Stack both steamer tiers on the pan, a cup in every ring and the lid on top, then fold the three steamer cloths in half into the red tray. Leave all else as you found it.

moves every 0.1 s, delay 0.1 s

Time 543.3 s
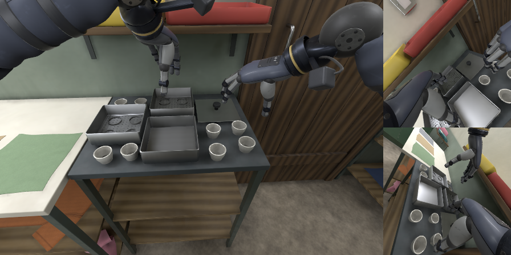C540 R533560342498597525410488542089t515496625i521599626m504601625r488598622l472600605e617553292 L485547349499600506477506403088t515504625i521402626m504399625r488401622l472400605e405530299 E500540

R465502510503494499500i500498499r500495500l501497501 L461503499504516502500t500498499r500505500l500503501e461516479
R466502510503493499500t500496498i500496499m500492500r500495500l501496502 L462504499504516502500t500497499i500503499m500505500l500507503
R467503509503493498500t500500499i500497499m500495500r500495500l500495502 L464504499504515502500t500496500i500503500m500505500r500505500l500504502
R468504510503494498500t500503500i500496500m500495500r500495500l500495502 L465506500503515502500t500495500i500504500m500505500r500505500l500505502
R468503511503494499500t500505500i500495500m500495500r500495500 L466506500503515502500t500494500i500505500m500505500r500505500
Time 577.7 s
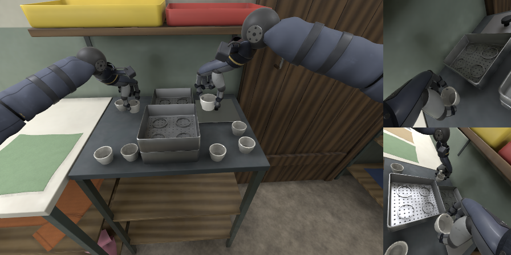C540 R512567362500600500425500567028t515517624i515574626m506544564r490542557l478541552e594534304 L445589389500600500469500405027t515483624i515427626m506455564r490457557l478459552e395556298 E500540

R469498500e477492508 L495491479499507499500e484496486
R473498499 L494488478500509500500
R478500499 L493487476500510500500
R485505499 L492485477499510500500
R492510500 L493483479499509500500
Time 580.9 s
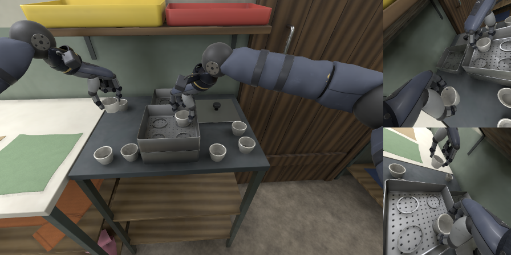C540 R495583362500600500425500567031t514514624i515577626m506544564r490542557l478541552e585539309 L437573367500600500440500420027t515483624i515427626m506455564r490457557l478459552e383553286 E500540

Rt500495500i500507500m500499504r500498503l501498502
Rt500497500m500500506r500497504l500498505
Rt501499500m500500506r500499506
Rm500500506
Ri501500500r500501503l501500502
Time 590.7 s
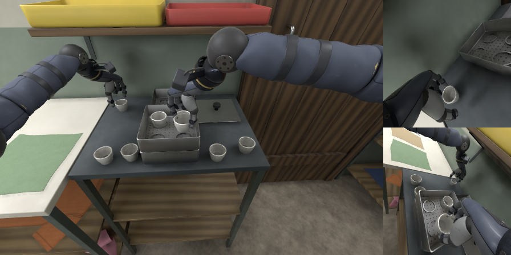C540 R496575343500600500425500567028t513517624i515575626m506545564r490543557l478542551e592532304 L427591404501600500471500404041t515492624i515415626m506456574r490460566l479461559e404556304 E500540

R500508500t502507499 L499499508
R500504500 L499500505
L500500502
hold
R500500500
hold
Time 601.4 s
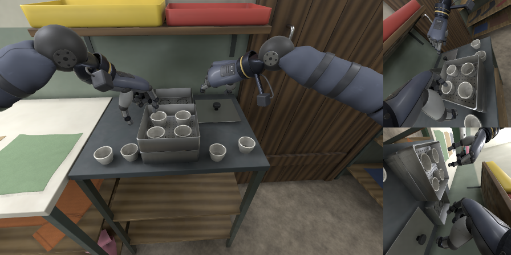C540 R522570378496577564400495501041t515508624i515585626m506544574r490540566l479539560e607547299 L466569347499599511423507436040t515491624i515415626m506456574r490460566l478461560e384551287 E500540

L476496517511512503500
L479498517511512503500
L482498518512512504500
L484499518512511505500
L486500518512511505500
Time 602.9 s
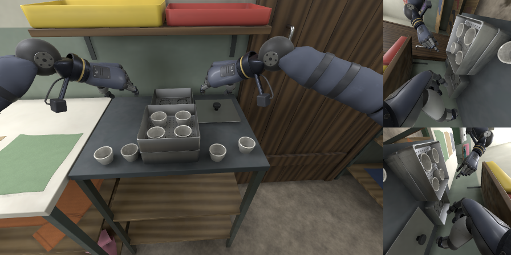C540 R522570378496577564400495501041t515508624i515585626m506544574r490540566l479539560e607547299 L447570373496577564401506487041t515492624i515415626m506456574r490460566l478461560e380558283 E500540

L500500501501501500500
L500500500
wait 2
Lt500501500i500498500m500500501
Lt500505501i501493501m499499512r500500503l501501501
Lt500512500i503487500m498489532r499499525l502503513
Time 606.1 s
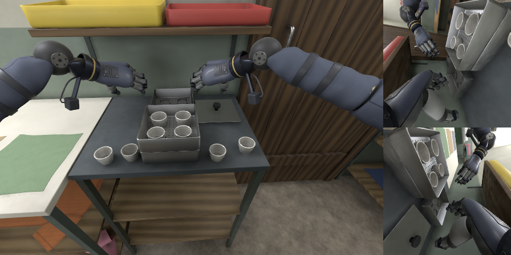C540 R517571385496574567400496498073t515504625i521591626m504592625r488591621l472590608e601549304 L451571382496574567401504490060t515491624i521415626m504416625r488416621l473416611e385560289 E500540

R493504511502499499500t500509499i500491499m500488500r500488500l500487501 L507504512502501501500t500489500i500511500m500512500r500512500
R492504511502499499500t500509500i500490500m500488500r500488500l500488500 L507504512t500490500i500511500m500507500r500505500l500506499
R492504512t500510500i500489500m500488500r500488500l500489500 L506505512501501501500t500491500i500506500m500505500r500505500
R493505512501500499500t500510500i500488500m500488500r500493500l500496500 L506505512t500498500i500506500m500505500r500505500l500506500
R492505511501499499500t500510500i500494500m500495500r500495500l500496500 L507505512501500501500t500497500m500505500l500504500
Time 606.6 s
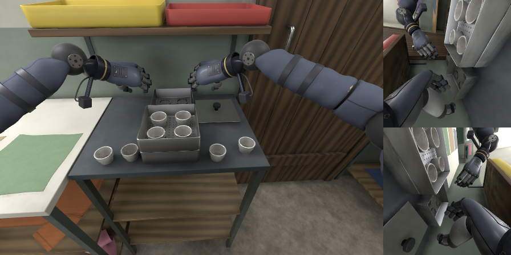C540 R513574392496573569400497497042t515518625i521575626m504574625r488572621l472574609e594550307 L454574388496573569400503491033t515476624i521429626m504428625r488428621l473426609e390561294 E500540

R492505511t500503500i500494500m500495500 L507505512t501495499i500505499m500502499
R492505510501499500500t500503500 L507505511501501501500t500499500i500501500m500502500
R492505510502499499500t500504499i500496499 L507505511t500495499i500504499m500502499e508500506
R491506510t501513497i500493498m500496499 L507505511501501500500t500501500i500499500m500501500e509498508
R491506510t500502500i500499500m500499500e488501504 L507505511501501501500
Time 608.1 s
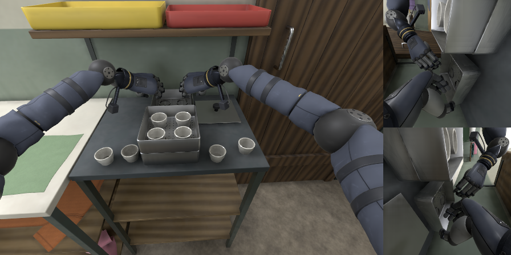C540 R503588405496571570400500494028t515526624i521568625m504568625r488570621l472572609e578559313 L462588403496571570400500494028t515474624i521432625m504432625r488431621l472429609e402566302 E500540

hold
R500500500
hold
R500502500 L500502500
R500506500 L500506500
R501510500 L500511500
R501514500 L500514500
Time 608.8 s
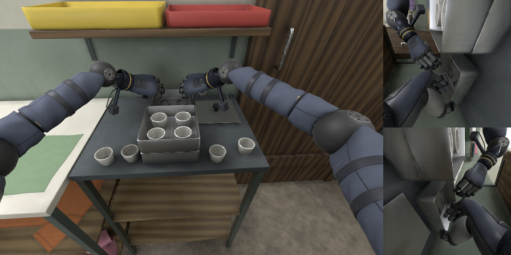C540 R503590405496571571400500494028t515526624i521568625m504568625r488570621l472572609e578560313 L462590403496571570400500494028t515474624i521432625m504432625r488431621l472429609e402567302 E500540

R500515500 L500514500
R500514499 L500514499
R500511499 L500511499
R500509500 L500508500
R500506500 L501505500
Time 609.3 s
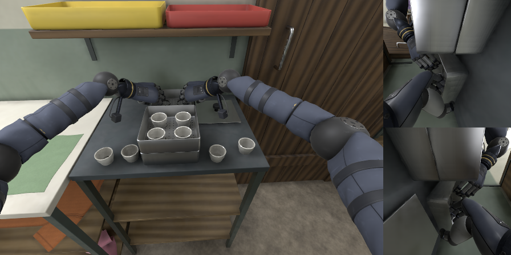C540 R504597405496571571400500494028t515526624i521568625m504568625r488570621l472572609e578564313 L462597403496571570400500494028t515474624i521432625m504432625r488431621l472429609e402571302 E500540

hold
L500500500
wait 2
Rt500504500i500495500m500495500r500495500l500495500 Lt500497500i500504500m500504500r500505500l500505500
hold
Ri500495500l500495500 Li500504500m500504500r500505500l500505500
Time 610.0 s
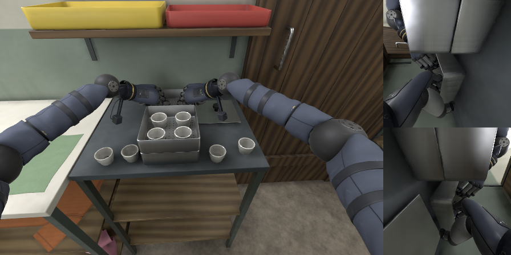C540 R504598405496571571400500494024t515527624i521566625m504566625r488567622l472569609e578565313 L462598403496571570400500494025t515473624i521433625m504434625r488433622l472431609e402571302 E500540

Rt500503500i500495500m500495500r500495500l501494500 Lt500497500i500504500m500504500r500505500l500505500
Rt500503500i500495500m500495500r500495500l501494500 Li500504500m500504500r500505500l500505500
Ri500495500l500494500 Lt500497500i500504500m500504500r500505500l500505500
Rt500503500i500495500m500495500r500495500l500494500 Lt500497500i500505500m500504500r500505500l500505500
Rt500503500i500495500m500495500r500495500l500494500 Lt500497500i500504500m500504500r500505500l500505500
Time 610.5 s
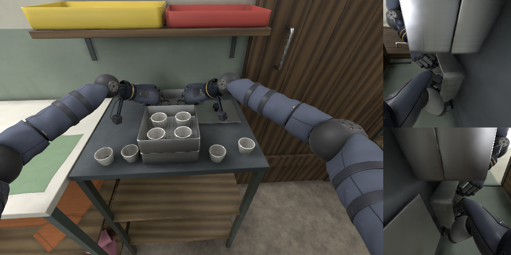C540 R504598405496571571400500494013t515532624i521559625m504559625r488560621l472561609e578565313 L462598403496571570400500494015t515469624i521439625m504440625r488441622l472439609e402571302 E500540

Rt500504500i500495500m500495500l500494500 Lt500497500i500505500m500504500r500505500l500505500
Rt500504500i500494500m500495500r500495500l500495500 Lt499497500i500505500m500504500r500505500l500505500
Rt500504501i500499500m500500499r500495500 Lt499497500i500505500m500504500r500505500l500504500
Rt500504500m500501499 Lt500496500i500505500m500505500r500501500
Rt500505500i500501499r500500499 Lt500496500m500505500r500500499
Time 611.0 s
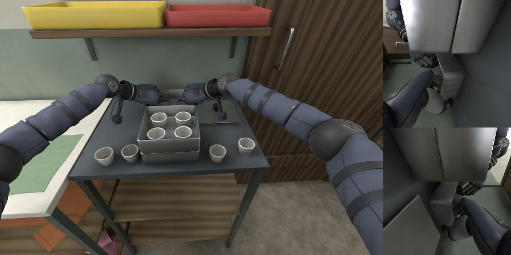C540 R503598405496571571400500494003t515537625i521554626m504555625r488554622l472553610e578564313 L462598403496571570400500494004t515465624i521446626m504446625r487447622l472446609e402571302 E500540

Rt500506499m500501500r500500499 Lt500496500i500500499m500501500
Rt501511496i499492497m500497499r500497499l500498500 Lt500498500i500500499
Rt502521490i499484494m500494497r500496498 Lt501490497i500508497m500504498r500501500l501504500
Rt504530484i498479491m501490496r501494497 Lt503479491i499515495m501508496r500502499
Rr501494497 Lt504470484i498521491m501511494r501504498
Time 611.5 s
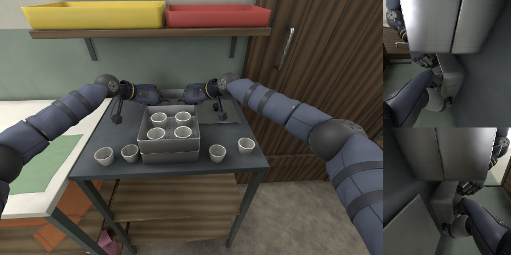C540 R503598405496571571400500494000t515541624i522554625m504555624r487554622l472551610e578565313 L462598403496571570400500494000t515461624i521447625m504447626r487446621l472449609e402571302 E500540

Rr501495498 Lr501504498
R501498500m500493496 L500499499m500511495
R501495500 L500496499t504471486r500503499
R501491500 L499491499
R501487499 L499486499
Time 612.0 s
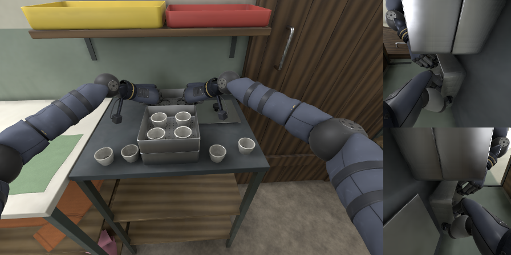C540 R503597405496571570400500494000t516542623i523553626m504554624r488554621l472551610e578564313 L462597402496571570400500495000t515460623i522448626m502448625r488447621l473451609e402570301 E500540

R501483498 L499483499
R501480498 L500480499
R501477498e502487500 L500477498
R501475497e503484500 L500474497
R501474495 L499474495
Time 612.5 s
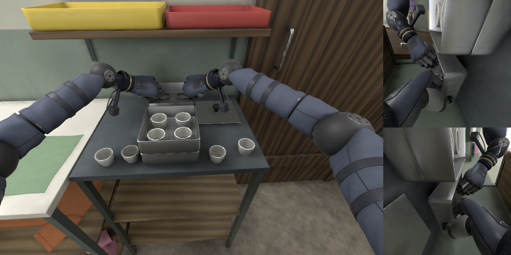C540 R503587404496571571400500494000t516542623i523553626m504554624r488554621l472551610e579558313 L462587402496571570400500495000t515460624i522448626m502448626r488447621l473451609e401566302 E500540

R501475495 L499475494e496487499
R501475495 L500474495t503471485i497520491m503511494r501503499
R501477494500500500500 L500477495
R501479494 L500479495
R501481495 L499481494
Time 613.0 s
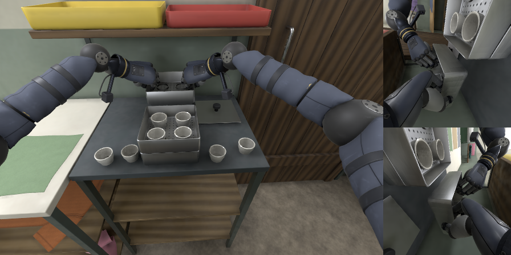C540 R504575402496571570400500494000t516542623i523553626m504554624r488554621l472551610e580552312 L462575399496571570400500494000t516460624i522449626m504448626r488447621l473451609e400560302 E500540

R501483495 L499483495
R501486495 L500487495
R501489496 L500489496
R501491497 L499490497
R501494497 L499493497
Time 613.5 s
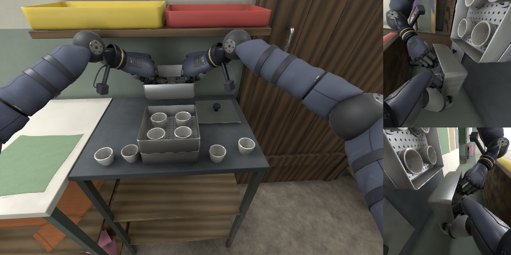C540 R504568400496571571400500494000t516542623i523553626m504554624r488554621l472551610e581549312 L463568397496571570400500494000t516460624i522449626m504448626r488448621l473451609e400557302 E500540

R501497498
hold
R501499500
hold
R501499497 L499498498
R501499493 L500498494
R501498489t503528485i497480490m500492496 L500498489
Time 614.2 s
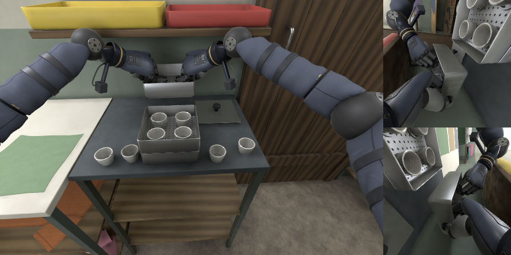C540 R504567398496571570400500494000t516542623i523553626m504554624r488554621l472551610e582548311 L463567396496571570400500495000t516460624i522449626m504448626r488448621l473451609e399556301 E500540

R502498485e513494495 L500498485
R502498482 L501498481
R502497478 L501498477
R502497474 L501498474e485497488
R503498472 L501498472
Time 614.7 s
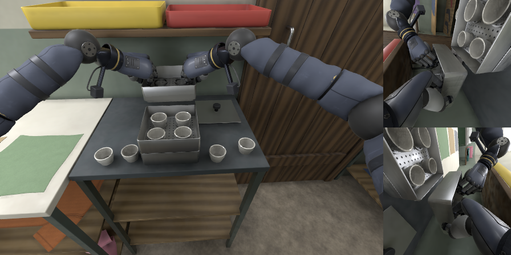C540 R504567389496571571400500494000t515542623i520553625m504554624r488554621l472551610e591546308 L463567386496571570400500494000t516460624i522449626m504448626r488448621l473451609e392556296 E500540

R503498471 L501498470
R502499470 L501499470
R502499470 L501500470
R503499470e516494490 L501500470
R503500471e515494490 L501500471
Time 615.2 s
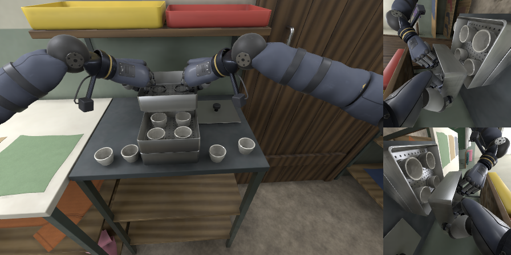C540 R505566373496571571400500494000t515542623i520553625m504554624r488554621l472551610e600544303 L464566371496571571400500494000t516460624i522448626m504448626r488448621l473451609e385556288 E500540

R503500472e513495491 L501500472
R502500474 L501500474
R502500476 L501500476
R502500479 L501500478
R502500482 L501500481
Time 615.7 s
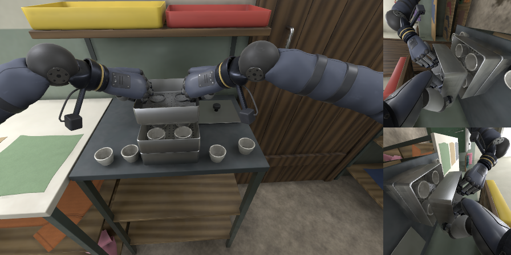C540 R506567359496571571400500494000t515542623i520553625m504554624r488554621l472551610e605543299 L465567357496571571400500494000t516460624i522448626m504448626r488448621l473451609e380556283 E500540

R502501484 L500502485i497521490
R501503488 L500504488
R501505492 L500505492
R501505495 L500505495
R501503497 L500503497
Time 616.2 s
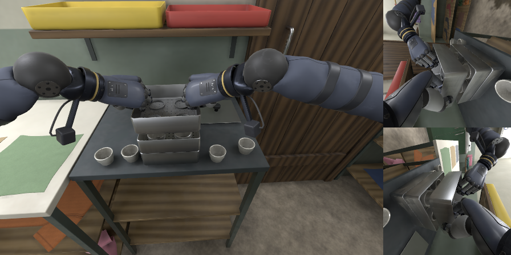C540 R507569353496571571400500494000t515542623i520553625m504554624r488554621l472551610e608543298 L465569350496571570400500494000t516460624i522449626m504448626r488448621l473451609e378557280 E500540

L499501498
hold
hold
R501502500 L500501500
R501505500 L500503500e499499499
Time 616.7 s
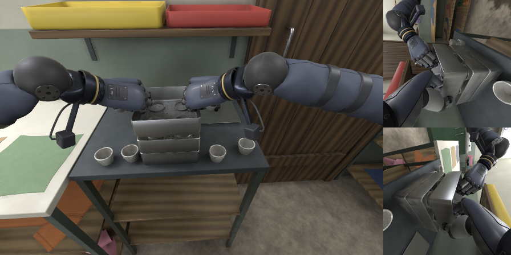C540 R507569352496571571400500494000t515542623i520553625m504554624r488554621l472551610e608544298 L465569350496571570400500494000t516460624i522449626m504448626r488448621l473451609e378557280 E500540

R501506500t504527487 L499505499e498499498
R501505500 L499504499e498500497
R501505499 L499505499
R501506500 L500505500
R501505500 L500505500
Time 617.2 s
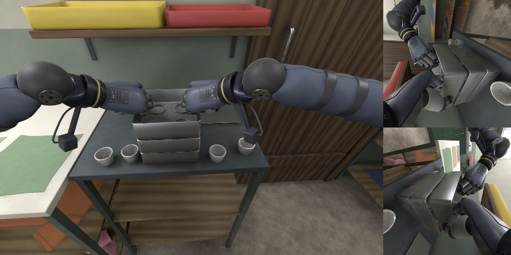C540 R507572352496571571400500494000t515542623i520553625m504554624r488554621l472551610e608545298 L465572350496571570400500494000t516460624i522449626m504448626r488448621l473451609e377557279 E500540

R501504500 L500504500
hold
L499500499
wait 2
Rt501515494i500490496m500496498r500498499 Lt501485494i498511495m500506497r500502499
Rt500501500i500499500m500499500r500499500 Lt500499500i500501500m500501500r500501500
Rt500499500i500502500m500502500r500502500l500502500 Lt500501500i500499500m500498500r500498500l500498500
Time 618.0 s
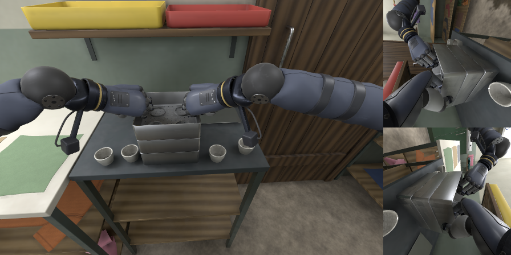C540 R507574352496571571400500494000t515541624i521554626m504555625r487555622l472551610e608546298 L465573350496571570400500494000t515461624i521448626m504448626r488447621l473451609e377558279 E500540

Rt500497500i499503500m500503500r500503500l500503500 Lt500503500i501497500m500497500r500497500l500497500
Rt500497499i499503499m500504499r500504500l500505500 Lt500503499i500497499m500497499r500496500l500495500
Rt500492500i500508499m500508500r500508500l500509500 Lt500508500i500489500m500492500r500492500l499489500
Rt500490500i501511499m500509500r500509500l500512500 Lt500510501i500484498m500489500r500492500l499488500
Rt500491501i501508500m500506501l500509500 Lt500507501i499487498m500491500r500491500l500491500
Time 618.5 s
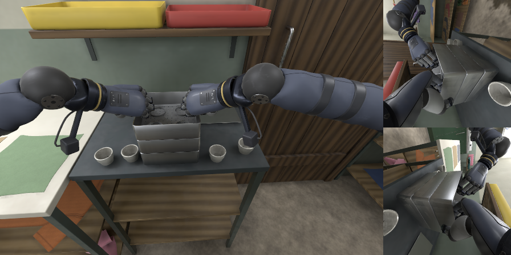C540 R507574353496571571400500494015t515533624i520563625m504563624r487563622l472560609e608546298 L465573350496571570400500494015t515469624i522438626m504439626r488439621l472440609e377558279 E500540

Rl501507500 Li499495499l500492500
Ri500500501l500505500 Ll501494500
Li500502501l500496500
hold
hold
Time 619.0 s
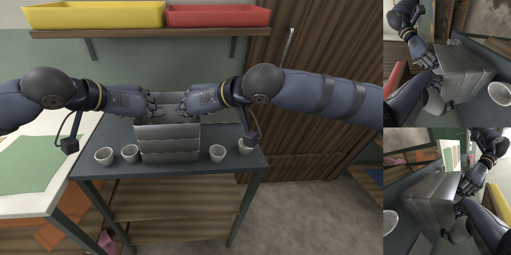C540 R507574353496571571400500494023t515528624i521566626m504566625r487566622l472568610e608546298 L465573350496571570400500494023t515472624i521434625m504434626r488434622l472432609e377558279 E500540

R500495499 L500495499
R500490498m500501500 L500490499t500501500l500499500
R500485498 L500485498
R500481497t500498500i500501500m500502500r500502500l500502500 L501482497t500502500i500498500m500498500r500498500l500498500
R501477496e499485497 L501477496
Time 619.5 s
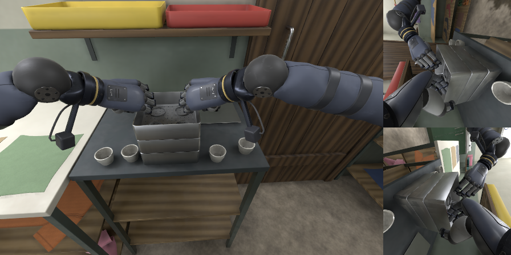C540 R507568352496571571400500494024t515528624i521566626m503567625r487567622l472569610e608543298 L465567349496571570400500494024t515473624i521434625m504434626r488433622l472431609e377556279 E500540

R502474495499501501500t500496500i500504500m500503500r500504500l501504500 L499474494499499499500t500503500i500496500m500496500r500496500l500496500
R507478495496504503500 L494478494497495496500l500497500
R512485495492507505500t500497500i500504500m501503500r500503500l500503500 L489486495494492493500t500503500i500497500m500497500r500497500l500496500
R515490497491509507500t500498500m501503500r500502500 L486492496491490491500t500503500i500498500m500498500
R515493499490509507500t500497500i500503500m500503500r500503500l500503500 L486494497491489490500t500504500i500497500m500497500r500497500l500497500
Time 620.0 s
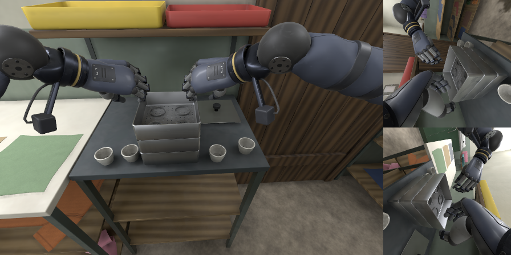C540 R511558349497577564400492504033t515523624i521571626m504571625r487571622l472573610e611538294 L461558346496577563402508483032t515477624i521429625m504429626r488429622l472426609e376552277 E500540

R515496499490509507500m500503500 L486495497491489491500
R515497499490510507500t500496500i500503500m500503500r500503500l500503500 L486497497491489492500t500503500i500497500m500497500r500497500l500497500
R515498499490511506500l500502500 L486498497491489492500
R515498500491510505500t500496500i500503500m500503500r500503500l500503500 L486498498491488492500t500503500i500497500m500497500r500497500l500497500
R516499499491511505500i500503500m500503500r500503500l500503500 L487499497491488493500t500503500i500497500m500497500r500497500l500497500
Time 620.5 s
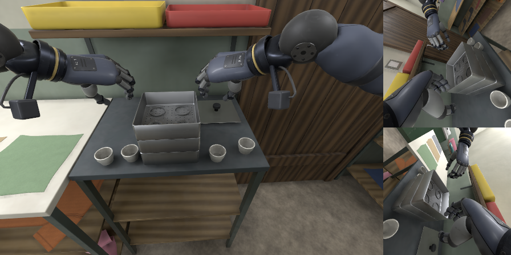C540 R520556348497587549405483525041t514519624i521575626m504575625r487575622l472577610e615539290 L453556344497587548410519460040t515481624i521425626m504426626r488425622l472423609e373552273 E500540

R516500499490511505500t501497500i500503500m500503500r500503500l500503500 L487500496492488494500t500503500i500497500m500497500r500497500e496495491
R516502498490511504500t501497500i500503500m500503500r500503500l500503500 L488502496492487494500t500504500i500497500m500497500r500497500l500497500
R516504498491512504500t500497500i500503500m500503500r500503500l500503500 L488504496491487494500i500497500m500497500r500497500l501497500
R516506499491512504500t500496500i500504500m500503500r500504500l500504500 L489506496491488495500t500504500i500496500m500496500r500496500l501496500
R516506500491512503500m500503500 L489507497492488496500t500503500
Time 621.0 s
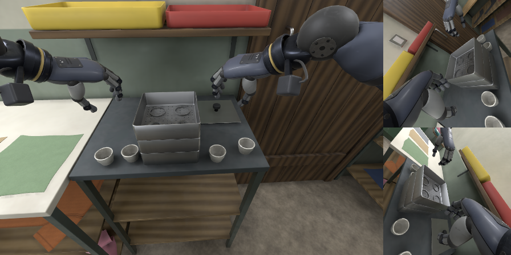C540 R529558347498594533414482548050t515514624i521579626m504579625r487580622l472582610e619540286 L447558341498595533425520437050t515486624i521421626m504421626r488420622l473418609e371552268 E500540

R514507499491511503500t500496500i500503500m500503500r500503500l500503500e505497493 L490507497492488496500t500504500i500497500m500497500r500497500l500497500
R513507499493510502500t500497500i500503500m500503500r500503500l500503500e505498493 L492507497493489496500i500497500m500497500r500497500l500497500
R511507499494509502500t500497500m500503500 L493508497494491497500t500503500r500497500
R510508499494508501500t500497500i500503500m500503500r500503500l500502500 L493508497494492498500t500503500i500497500m500497500r500497500l500498500
R509507500495507501500 L494507498495493499500
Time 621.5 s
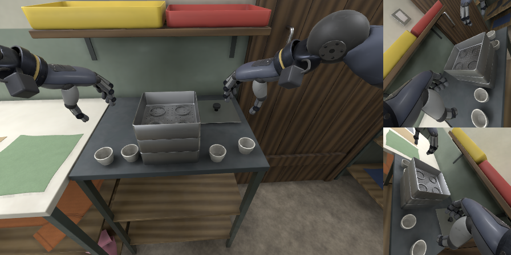C540 R536563346499598519427487567060t515509624i521584626m504584625r487585622l472587610e622540283 L442563339499598519441515420060t515491624i521416626m504416626r488415622l473413609e370552266 E500540

R507506500496506501500m500502500l500501500 L496505498496494499500i500498500r500498500l500499500
R506505499496504500500 L497504498497495499500l500499500
R504504499497503500500 L497504499497496499500
R502502500
hold
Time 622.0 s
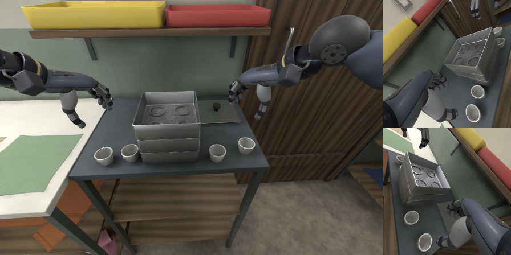C540 R539565345499599514431489572062t515509624i521585626m504586625r487585622l472588610e623541282 L440565338500599514447511416062t515492624i521415626m504415626r488414622l472412609e370552266 E500540

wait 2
Lt500503500i499497500m500504498r500501500
Lt500509501i497490501m500519489r500516496l501508501
Lt500515500i495484500m501538469r501539478l504530496
Lt500517498i495485498m502535460r502542458l507549475
Li497490498m502521462r502529455l505540455
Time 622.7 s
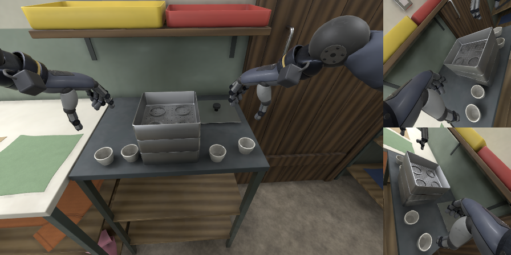C540 R539565345499599514431489572062t515509624i521585626m504586625r487585622l472588610e623541282 L440565338500599514447511416065t515505625i517399625m505450598r489451601l476443605e370552266 E500540

Lt500507498m501506478r501510469l503520458
Lr501502487l500500476
Lm500500496l500498491
Lm500500498r500500498
Lr500499496l500500497
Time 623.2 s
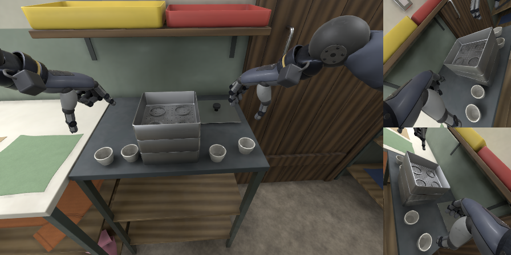C540 R539565345499599514431489572062t515509624i521585626m504586625r487585622l472588610e623541282 L440565338500599514447511416071t515512623i516396624m506456575r490461570l479461561e370552266 E500540

Rt500498500i499503500m500496499
Rt500492501i498510501m500482491r500488497l501497500 Lr500500498
Rt500485500i496516499m501462471r501464481l504471497 Lr500500499
Rt500482498i495514498m502465459r503456457l507453477
Ri496511497m502478461r503469451l506458456
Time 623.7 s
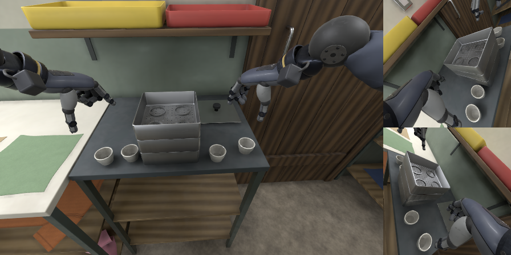C540 R539565345499599514431489572067t515493624i516601625m505547591r489544592l477549598e623541282 L440565338500599514447511416071t515512623i516396624m506456574r490460566l478461559e370552266 E500540

Rm501493477r502489464l503480455
Rl500497473
Rm500499496l500500493
Rm500500498r500500498l501500498
Rl501500498
Rl501500498
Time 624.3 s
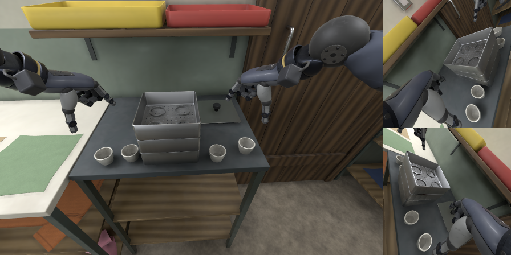C540 R539565345499599514431489572072t515488623i515606624m506544574r490540566l479538561e623541282 L440565338500599514447511416071t515512623i516396624m506456574r490460566l478461559e370552266 E500540

Rl500500499
Rl500501499
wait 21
R504503500498500500500t500504502i500495502 L498503498498499500500t500496502i499502501
R507506501497500500500t500510502i500490502 L496506497497497500500t500490502i499504501
R510509501496500500500t500510503i500490503m500500499 L495509496496497500500t500490502i499505501
R511511500494500500500t500517503i500484503m500500497r500501498l500500498 L495511495494497500500t500489500i500508500
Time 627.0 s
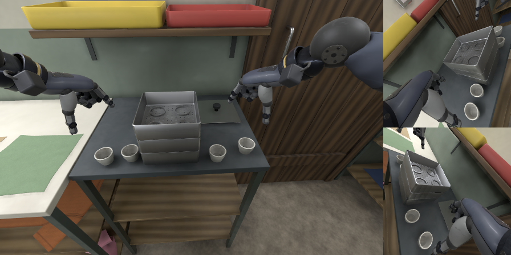C540 R541567345499600510431492572060t515496625i515597626m506544574r490540566l479539560e624542282 L439567337499600510450508414061t515504625i515400625m506456574r490460566l478461559e370553265 E500540

R511513501494500500500t500503500i500497500m501500500r500501500l500499500 L495513495494497499500t500496500i500510500
R510514501495500499500t500506499i500495499m500500501l500500501 L495514496495497499500t500494500i500507500
R508514500496500499500t500502498i500498498r500500501l500500501 L496514497496497500500t500495500i500505500
R506514500497500500500t500506499i500495499 L497514498497498500500i500505500
R504515501498500500500i500495500m500500499l500500499 L498516498498499500500t500496500
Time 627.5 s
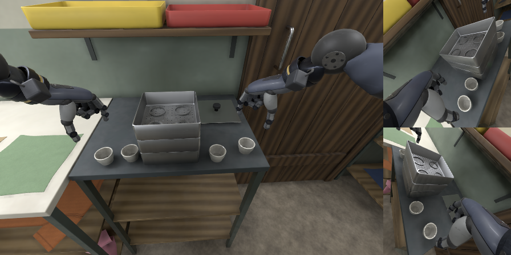C540 R546574345500600501431499572046t515505625i515588626m506544574r490541566l478539560e625545280 L437574335500600501454501411047t515496625i515411626m506456574r490460566l478461559e369554263 E500540

R502516500t500501500i500499500m500499500 L499516499t500497500
R501517500t500507500i500492500m500500499 L499516500t501486500i501513500m500500498r500500498l501500498
R500517500t501518498i501482498m500500497r500500497l501501498e502503498 L500517500t500497500i500504500m500500499r500500499l501500500
R500517500t500503500i500497500m500501500r500499500l501500500 L500517500t501489499i501512499m500500498r500500498l500500499
R500516500t500494500i500507500m500500501r500500501 L500516500t500506500i500493500m500500501r500500501l500500501
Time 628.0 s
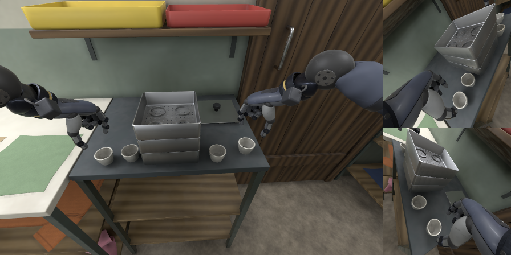C540 R547584346500600500431500572024t516519624i516573625m506544572r490540564l479539558e626548280 L436585335500600500455500411033t515487625i515421625m506456573r490460565l479461559e368557260 E500540

R500517500 L500516500l500500501
R500516499l500500501 L500516500
R500516499 L500517500
R500516500 L500516500
R500516500 L500515500
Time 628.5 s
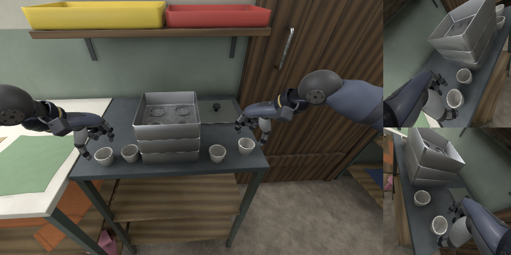C540 R547593345500600500431500572041t515508625i515585626m506543574r490540566l479539560e627552279 L436593335500600500455500411041t515492625i515415626m506456574r490460566l479461559e367559259 E500540

R500514500 L500514500
R500511500 L500511499
R500507500 L500508499
R500504500
R500501500
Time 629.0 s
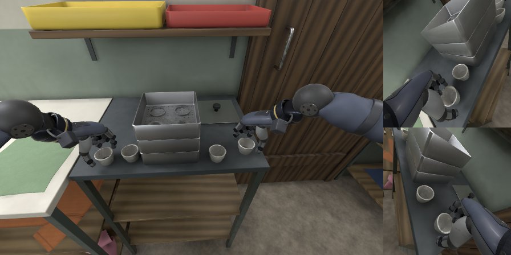C540 R547599345500600500431500572041t515508625i515585626m506543574r490541566l479539560e627554279 L436599334500600500455500411041t515492625i515415626m506456574r490460566l479461559e367560258 E500540

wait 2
L500500500
Rt500505500i500496500 Lt500496500i500503500
Rt500506500 Lt500495500i500504500
Ri500496500 Li500504500
Rt500504500i500495500 Lt500496500i500505500
